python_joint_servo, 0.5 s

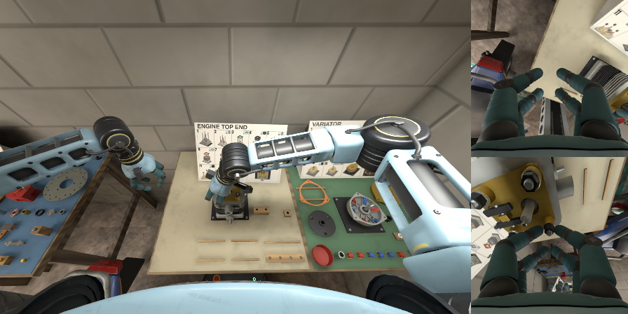R joints 87 19 -104 110 -105 59 110, 372 71 1022, 8 32 -94, -97 26 0, 15, tips 18 -16 130, 19 15 131, -19 8 129, -19 -9 129. L joints 81 73 -90 121 -96 84 -16, 398 286 1051, -1 0 -100, 43 -90 0, 19, tips 19 18 131, 19 -17 131, -19 -17 131, -19 17 131. Torso joints 836. Base. Head 0 52. Camera 129 1 1529, 62 0 -79, 0 -100 0
right.servo_j([1.513, 0.325, -1.813, 1.924, -1.835, 1.026, 1.926])
right.gripper.move(0.015)
right.move_thumb(0.018, -0.016, 0.130)
right.move_index(0.019, 0.015, 0.131)
right.move_middle(-0.019, 0.008, 0.129)
right.move_ring(-0.019, -0.009, 0.129)
left.servo_j([1.416, 1.282, -1.572, 2.116, -1.684, 1.468, -0.287])
left.gripper.move(0.019)
left.move_thumb(0.019, 0.018, 0.131)
left.move_index(0.019, -0.017, 0.131)
left.move_middle(-0.019, -0.017, 0.131)
left.move_ring(-0.019, 0.017, 0.131)
torso.move(0.836)
base.move(0.000, 0.000, 0.000)
head.move(-0.001, 0.901)

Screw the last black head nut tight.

right.servo_j([1.484, 0.312, -1.772, 1.786, -1.531, 1.056, 1.060])
right.gripper.move(0.000)
right.move_thumb(0.018, -0.005, 0.126)
right.move_index(0.019, -0.005, 0.122)
right.move_middle(-0.019, -0.007, 0.122)
right.move_ring(-0.019, 0.007, 0.122)
left.servo_j([1.416, 1.284, -1.572, 2.117, -1.684, 1.468, -0.287])
left.gripper.move(0.020)
left.move_thumb(0.018, 0.019, 0.131)
left.move_index(0.019, -0.018, 0.131)
left.move_middle(-0.019, -0.018, 0.131)
